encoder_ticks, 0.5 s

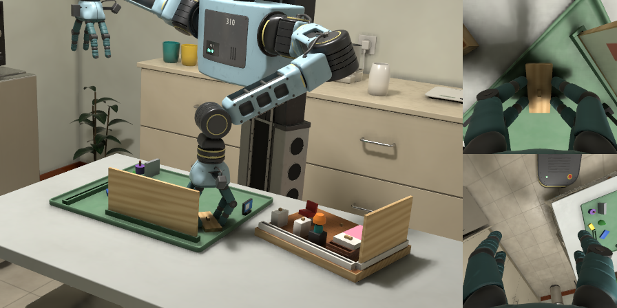R joints 119 51 -100 107 -68 97 146, 432 -197 294, 0 0 -100, 0 100 0, 112, tips 19 -66 131, 19 66 131, -19 66 131, -19 -66 131. L joints 98 69 -123 93 -88 64 1, 457 403 21, 0 0 -100, 93 -36 0, 35, tips 19 24 131, 19 -26 131, -19 -26 131, -19 25 131. Torso joints 706. Base. Camera 1240 1401 577, -61 -73 -31, -78 63 6
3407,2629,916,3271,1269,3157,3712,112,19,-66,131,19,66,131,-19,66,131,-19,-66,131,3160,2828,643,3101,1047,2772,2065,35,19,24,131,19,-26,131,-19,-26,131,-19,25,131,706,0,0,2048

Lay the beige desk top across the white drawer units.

3408,2630,916,3273,1270,3157,3714,112,19,-66,131,19,66,131,-19,66,131,-19,-66,131,3246,2951,676,3177,1028,2891,2084,19,19,22,130,19,-20,129,-19,-19,129,-19,19,129,706,0,0,2048
